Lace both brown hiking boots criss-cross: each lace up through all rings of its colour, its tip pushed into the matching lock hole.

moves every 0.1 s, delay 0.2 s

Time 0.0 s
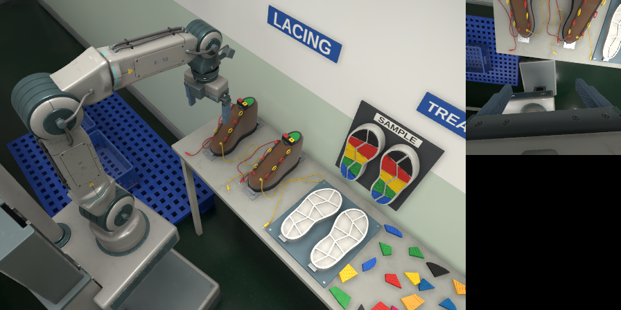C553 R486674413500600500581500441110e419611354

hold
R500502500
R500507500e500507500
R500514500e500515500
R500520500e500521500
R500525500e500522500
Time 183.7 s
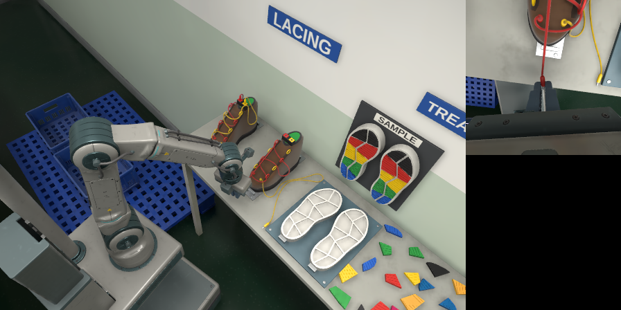C553 R503753388506600504575499434006e430646362

R511515511
R510508509
R504502503500500500510
R500499500501500500509
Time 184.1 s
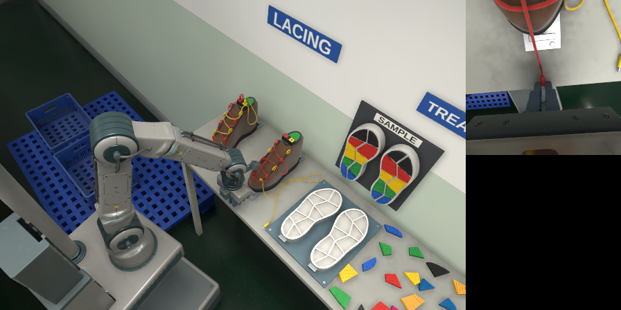C553 R504762390500600499566499425006e438648368

hold
hold
R502499501
R508499507
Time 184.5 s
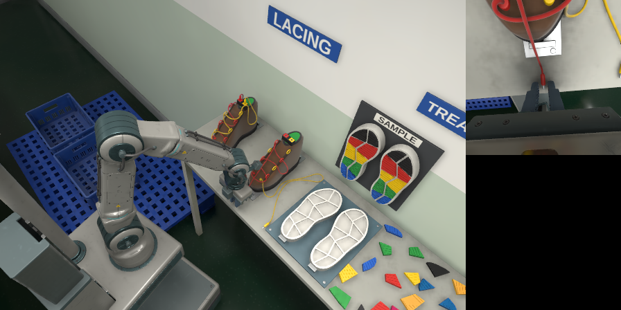C553 R505762390500600500566500425015e438648368

R513500512
R510502510
R504504504
hold
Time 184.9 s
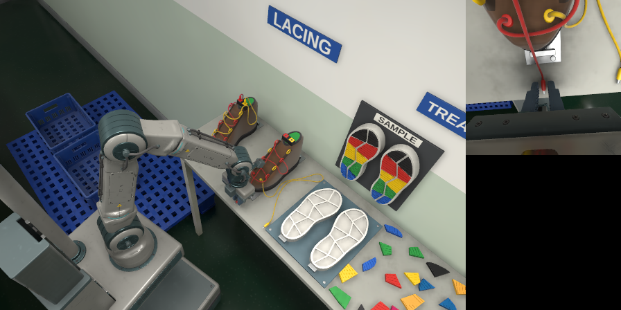C553 R508762393500600500566500425015e441649370

hold
hold
R500500499500500500485
hold
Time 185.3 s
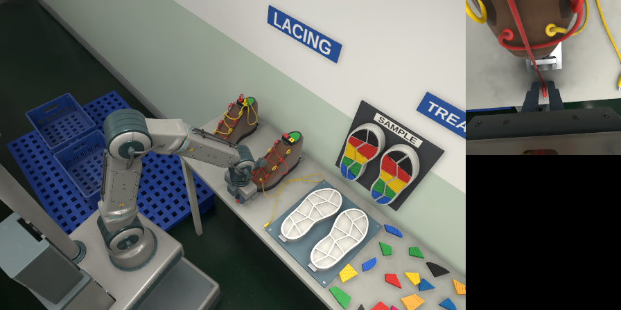C553 R509763393500600500566500425015e442649371

hold
hold
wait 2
R498487499500501500500
R494472497501503501500
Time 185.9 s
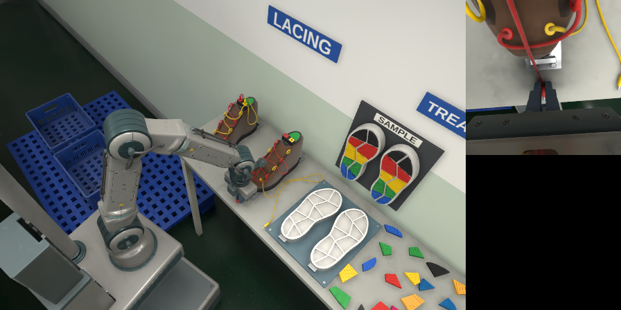C553 R509763393500600500566500425007e442649371

R490456496501505504500
R488446495500506506500
R487440495500507504500
R486439495500508499500
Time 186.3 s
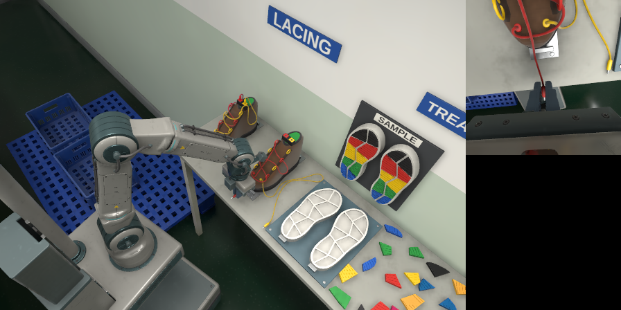C553 R505746392495600501561504421007e433646365

R486439495500508494500
R486439496501507489500
R489438498501506486500
R493438501502505484500
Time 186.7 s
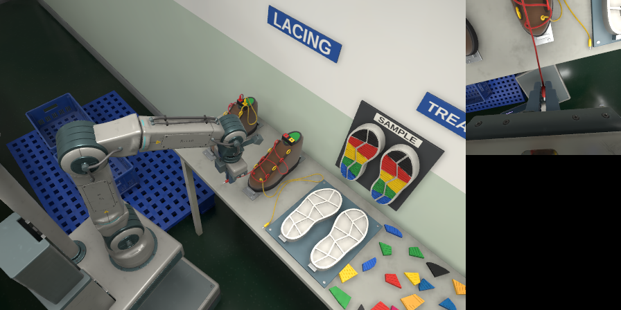C553 R499719390504600502552500414007e416645354

R500440508502505483500
R507441515502505483500
R515445523502504484500
R522450529502504484500
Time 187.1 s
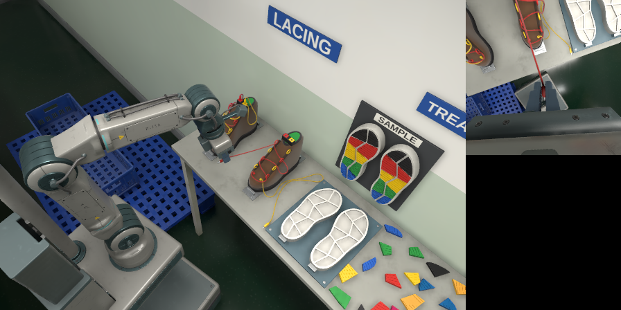C553 R499693393528596503544490411007e406646347

R528454533502504483500
R531458537502504482500
R532460538503504483500
R533460538503503483500
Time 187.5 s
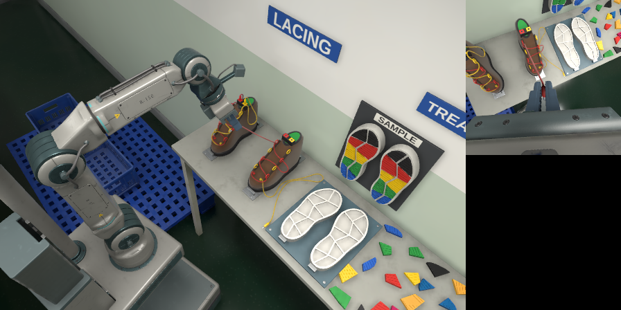C553 R510672407551586503535483408007e411645353

R533460537503503483500
R533460538503502482500
R533461539503502482500
R532465538503502483500
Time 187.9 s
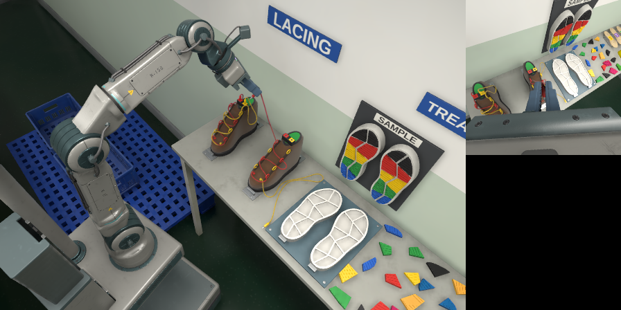C553 R523655422570571503526479406007e422645362

R525479535502501486500
R517497532502501488500
R507521528502501487500
R498541525502501486500
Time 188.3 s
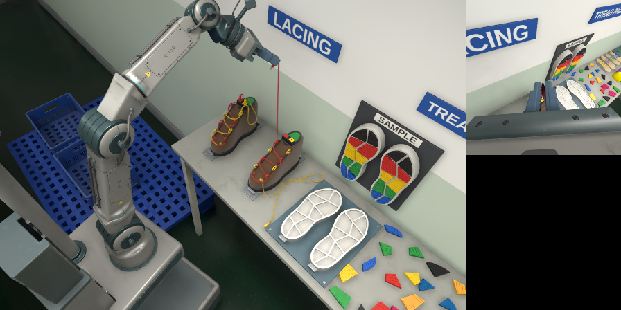C553 R534646437583555503519478404007e432647372

R492553523503500484500
R491558522503500484500
R492560519503500484500
R494561515504499484500
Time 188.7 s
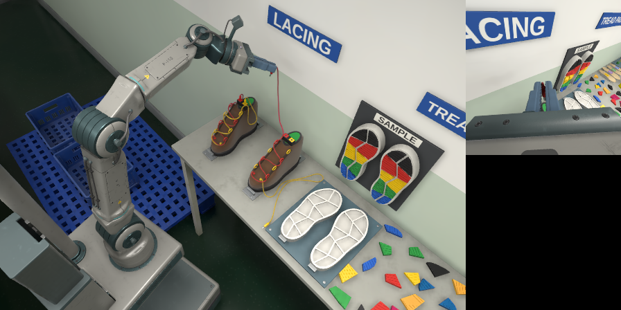C553 R532667447594535504512477403007e427646371

R498561507505497484500
R503560499507495484500
R509549490509492487500
R515537484510490492500
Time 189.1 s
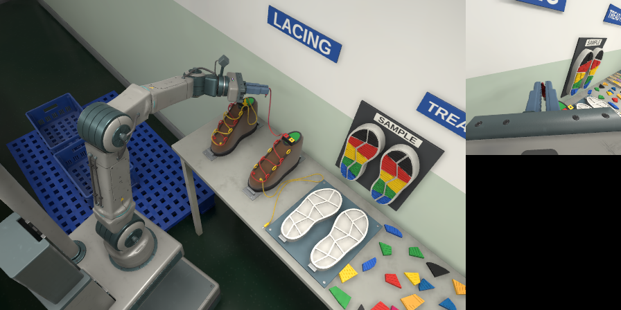C553 R531693450599511509511480403007e430648376

R520524478508491496500
R522516477506493499500
R523510475506493500500
R523507475507492500500
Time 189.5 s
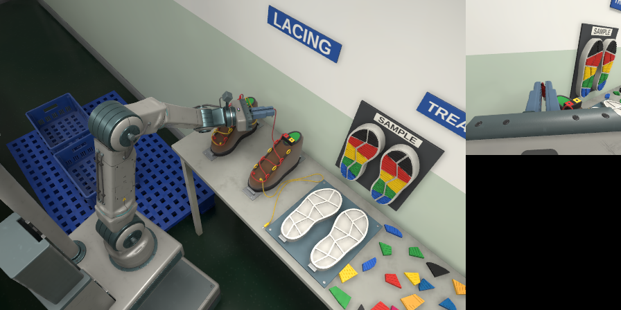C553 R538705442598502522522490403007e435649376

R521507477506493501500
R518507482504494501500
R510504489
R504501496501499500500
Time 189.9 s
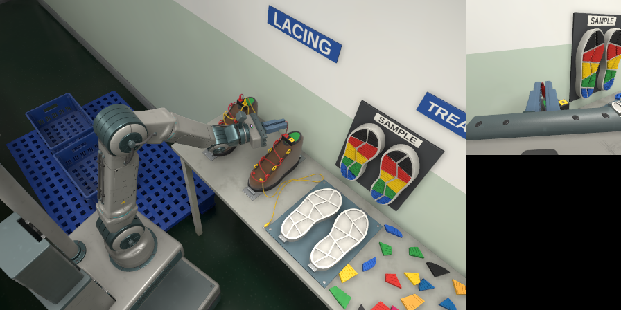C553 R547708432595500531531499405007e438649373

hold
R500499500
hold
hold
